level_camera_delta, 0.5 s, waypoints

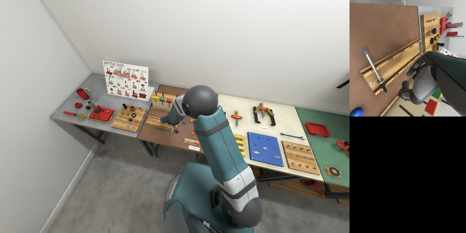R -41 781 467, 34 77 54, -94 31 15, 7, tips 17 31 107, 18 63 108, 7 43 74. Base. Head 25 58. Camera 859, 0 84 54, 100 0 0

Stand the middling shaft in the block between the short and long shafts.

R520523485492504497501t500500500i500500500m500500500 E499500
